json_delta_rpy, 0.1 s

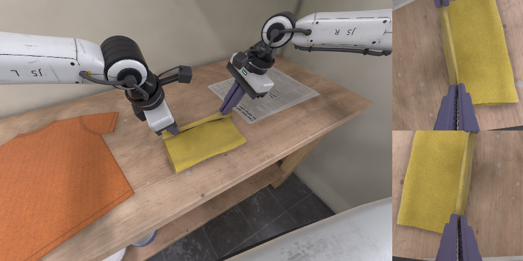R 511 -244 233, 18 28 -94, 96 17 23, 4. L 481 -64 233, 26 -26 -93, -96 -12 -23, 4. Base. Head -18 48. Camera 145 -24 594, 64 -21 -74, -31 -95 0

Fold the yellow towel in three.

{"right": {"position": {"x": -6.0, "y": -1.0, "z": -2.9}, "rotation": {"roll": 0.1, "pitch": -1.0, "yaw": 0.0}, "grip": 0.00}, "left": {"position": {"x": -5.9, "y": -1.0, "z": -2.9}, "rotation": {"roll": 0.2, "pitch": -0.7, "yaw": 0.0}, "grip": 0.00}}
